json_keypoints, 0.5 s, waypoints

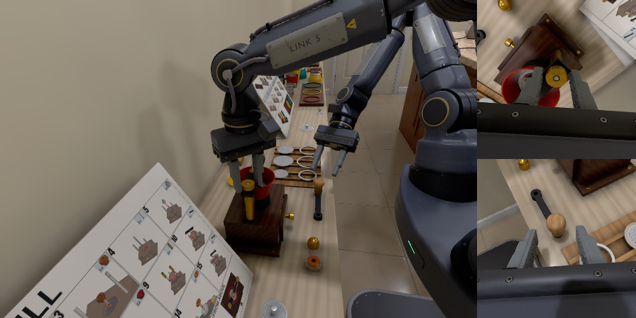R 358 -133 869, 31 70 -64, 91 -40 0, 50. L 516 101 975, -1 0 -100, 78 62 0, 35. Base. Camera 394 531 1285, 26 -83 -50, -96 -25 -9
{"right": {"points": [320.4, -217.0, 946.4, 325.8, -118.7, 869.4, 389.5, -146.8, 869.5]}, "left": {"points": [516.3, 101.1, 1095.0, 537.3, 118.5, 975.0, 494.1, 84.0, 975.1]}, "base": [0.0, 0.0, 0.000]}

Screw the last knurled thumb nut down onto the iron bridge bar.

{"right": {"points": [320.3, -217.0, 946.4, 325.7, -118.7, 869.5, 389.5, -146.8, 869.5]}, "left": {"points": [515.6, 101.4, 1094.4, 532.3, 109.7, 974.4, 499.1, 92.7, 974.4]}, "base": [-0.1, 0.0, 0.000]}
